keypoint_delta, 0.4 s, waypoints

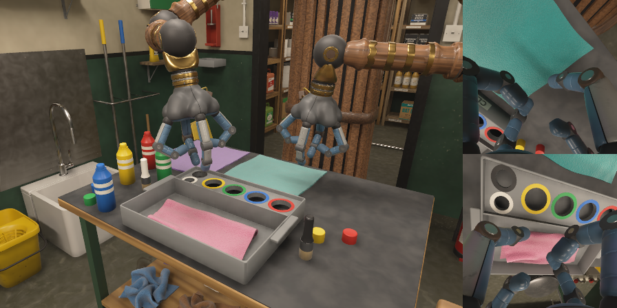R -75 298 700, 15 98 -14, 42 -19 -89, 45, tips 0 -35 179, 34 0 132, 0 30 179, -34 0 132. L 212 335 825, -10 99 7, 57 0 82, 42, tips 0 32 177, 35 0 132, 0 -30 178, -34 0 132. Base. Camera 428, 0 37 93, 100 0 0

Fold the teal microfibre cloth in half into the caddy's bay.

R537500578522495511469507506t500500500i500500501m500500500r500500501 L500505500503499504498499497t500500500i500500500m500500500r500500501 B500500500
